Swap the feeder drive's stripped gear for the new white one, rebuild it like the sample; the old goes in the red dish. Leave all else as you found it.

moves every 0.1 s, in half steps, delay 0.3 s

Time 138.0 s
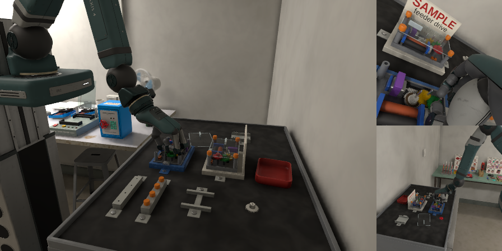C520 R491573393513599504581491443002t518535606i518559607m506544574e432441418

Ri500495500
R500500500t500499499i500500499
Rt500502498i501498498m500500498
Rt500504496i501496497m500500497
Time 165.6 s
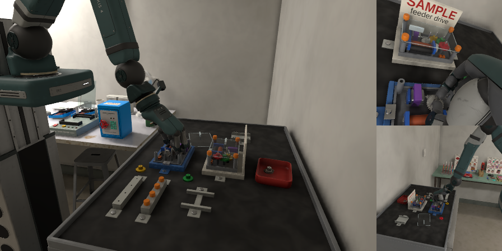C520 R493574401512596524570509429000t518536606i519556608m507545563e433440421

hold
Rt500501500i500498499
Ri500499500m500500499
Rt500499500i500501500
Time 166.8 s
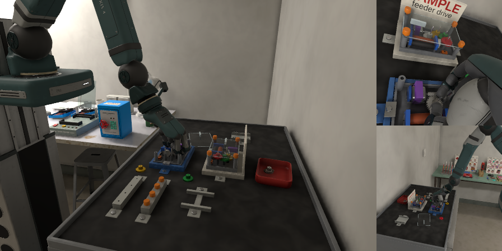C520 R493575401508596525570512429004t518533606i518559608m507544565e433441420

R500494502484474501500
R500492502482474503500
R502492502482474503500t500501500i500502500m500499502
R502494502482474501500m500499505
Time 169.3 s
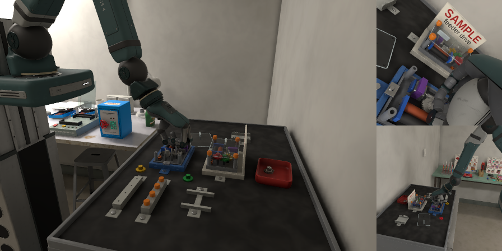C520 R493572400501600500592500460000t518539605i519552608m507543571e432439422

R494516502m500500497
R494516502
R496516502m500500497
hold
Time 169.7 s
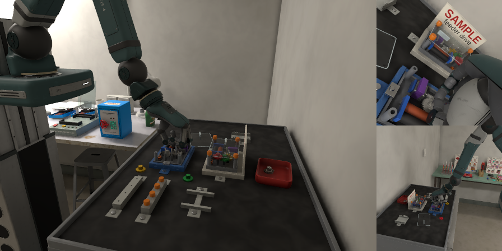C520 R493573400501600500592499460000t518539605i519552608m507543567e433440422

hold
R496510500m500502499
R498506500t501513493i503486491m500501500
R498504500t500505498i501495497
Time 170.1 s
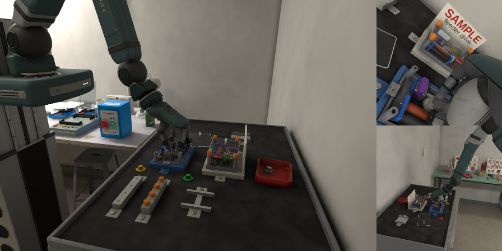C520 R493573401501600500592499460000t518539605i519552608m507543564e433440422

Rt500499500i500501500m500499501
Rt500496500i500503500
Rt500494501i499505500m500499500
Rt500493502i499508500m500499505
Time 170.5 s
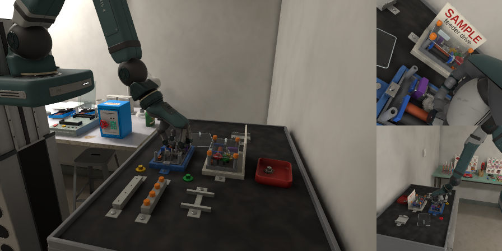C520 R493573400501600500592499460000t518539605i519552608m507544563e433440422

Rt500498501i499507500m500500506
R500500500i500504500m500500506
R500498500i500501500m499501506
R500488500i500499500
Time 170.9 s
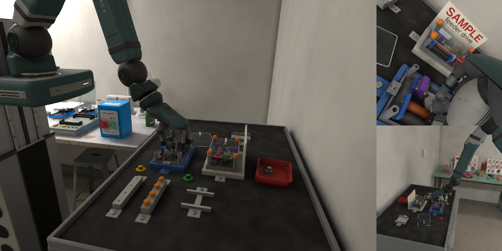C520 R493573401500600500592500460002t518533606i518557608m507543564e433440422

R500478498m500500503
R497478490500502500500m500500502
R493486484500504500500
R495494488
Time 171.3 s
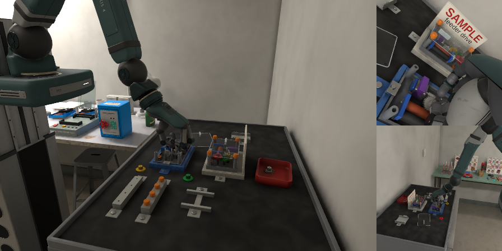C520 R493572401500600500592500460004t518534606i518561608m506543572e432439423

R498498494
hold
hold
R487492491496498502500
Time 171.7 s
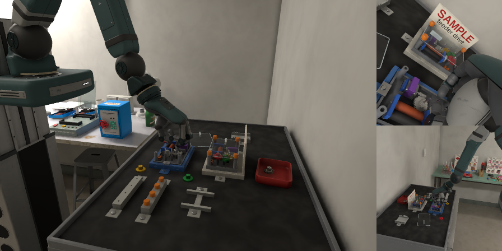C520 R492569398500600500591500458004t518534606i518561608m506543574e429437423

R470486478490494503500
R448490465484492503500
R431498455480490505500
R428512449476488508500
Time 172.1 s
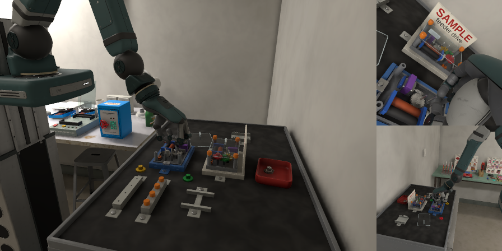C520 R490568397499600498591500459004t518534606i518561608m506543574e428436422

R435524452476488508500
R454534469482490507500
R477536484488490505500
R491524493
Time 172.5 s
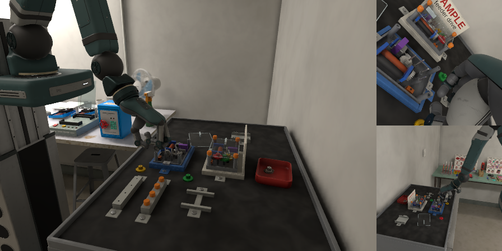C520 R474570386496598480595497468004t518534606i518561608m506543574e423435417

R496508496498498502500
R498500498
hold
R500502500
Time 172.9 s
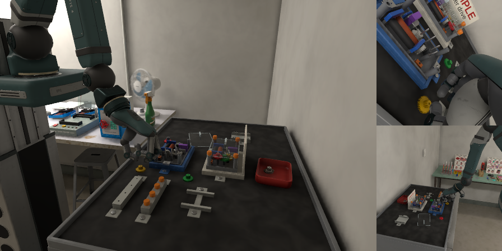C520 R471575384495597475596498473004t518534606i518561608m506543574e426438414

R500514498
R500524498
R500524498
R500516500
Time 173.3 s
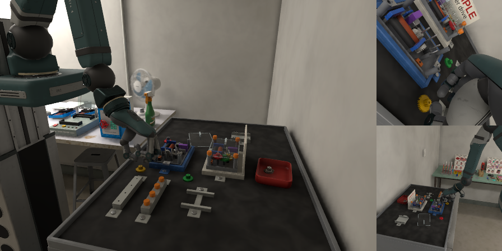C520 R471575383494597475596498473004t518534606i518561608m506543574e426438414

R500508500
hold
hold
hold
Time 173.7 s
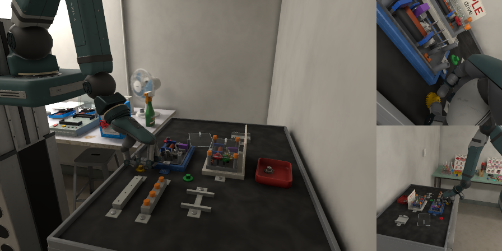C520 R471579383494597475596499473004t518534606i518561608m506543574e429442411

Rt500504500i501495500
hold
Ri500495500
Rt500498500i500500499
Rt500500498i500498498m500500499
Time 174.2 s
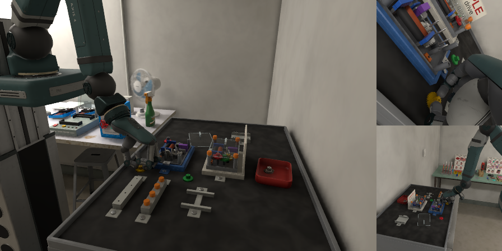C520 R471580383494597475596499473000t518536607i519558608m506543574e429442411

Rt500503497i501496497m500500497
Rt501506497i501495498
Rm500500497
R500492500i501495498m500500497
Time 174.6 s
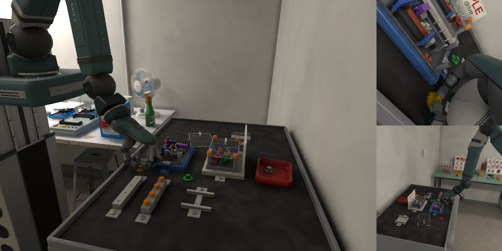C520 R471580383494597475596499473000t518535606i519556607m506543573e429442411

R500480500t500505498m500500497
R498478500m500500497
R498488500m500500497
hold
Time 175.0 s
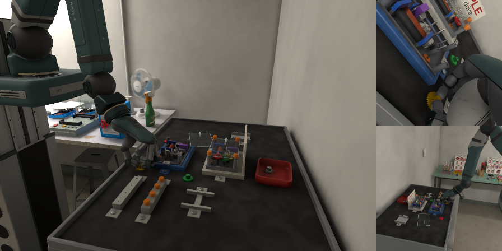C520 R471578383494597475596498473000t518536605i519556607m506544569e428441412

Rm500500497
hold
R502488502
R506468504m500501498
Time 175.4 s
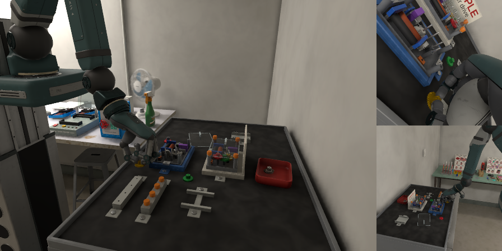C520 R471576383494597475596499473000t518537606i519556607m506544566e427439413

R523458512500494500500
R550458527500486500500
R573470539500482500500
R585486546500482500500
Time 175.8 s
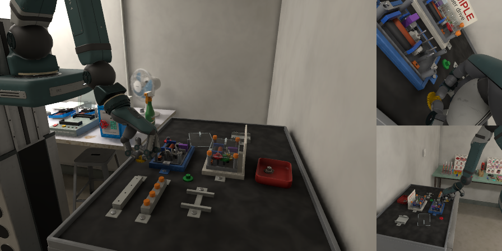C520 R473571384495597475597498475000t518537606i519556607m506544563e424436416

R577500543500484500500
R556506532500488500500
R534504522500492498500
hold
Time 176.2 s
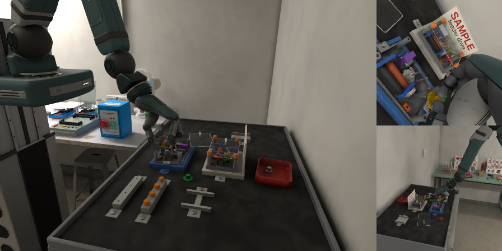C520 R489567392498597474599499488000t518537606i519556607m506545563e427436422

hold
hold
hold
R502504500
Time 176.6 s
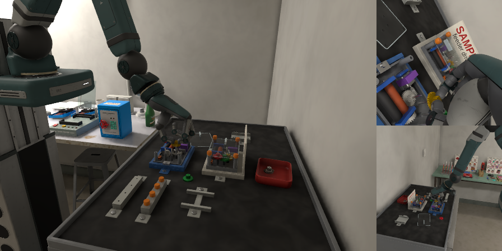C520 R494567395499596474600498491000t518537606i519556607m506545563e430437423

R500508500
R500510500
R500508500
R500504500
hold
